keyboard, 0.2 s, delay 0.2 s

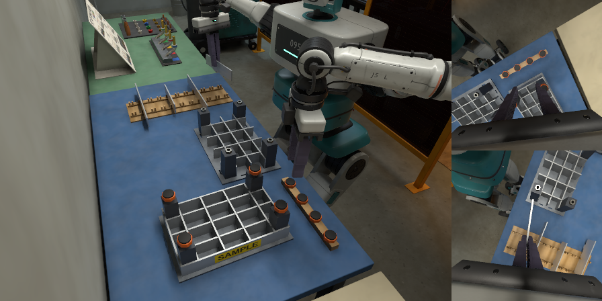R -39 506 1116, 9 99 -13, -82 0 -57, 4. L 162 494 539, 0 100 1, 1 1 -100, 48. Base. Camera 687, 0 64 76, 100 0 0

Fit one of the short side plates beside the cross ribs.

R> d11 s46 q8 x4
